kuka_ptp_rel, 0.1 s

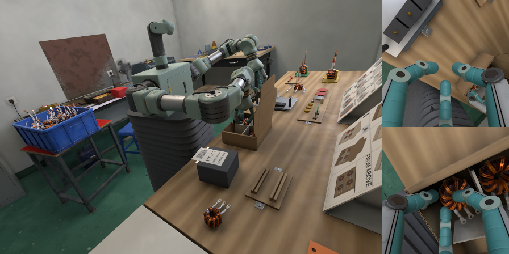R joints 89 8 -86 103 -117 97 -52, 400 91 42, -7 21 -97, 44 -87 -22, 23, tips 0 -20 145, 16 10 146, -16 10 146. L joints 125 68 -109 125 -106 89 4, 435 289 152, 29 -21 -93, 85 -39 35, 25, tips 0 20 147, 18 -10 146, -18 -10 147. Torso joints 256. Base. Camera 650 -725 472, -52 73 -46, 85 50 -16

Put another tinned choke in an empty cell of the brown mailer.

R: GRIP(26.2)
R: SET_thumb({thumb_x 0.0, thumb_y 2.1, thumb_z 1.0})
R: SET_index({index_x 1.0, index_y 0.7, index_z 0.8})
R: SET_middle({middle_x -1.9, middle_y 0.8, middle_z 0.6})
L: GRIP(25.5)
